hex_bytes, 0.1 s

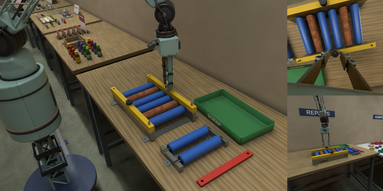R 63 594 1039, 0 100 0, -17 0 99, 48. Base. Camera 715, -5 54 84, 100 10 0

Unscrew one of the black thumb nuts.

7FC80082D800800800BA3800800800
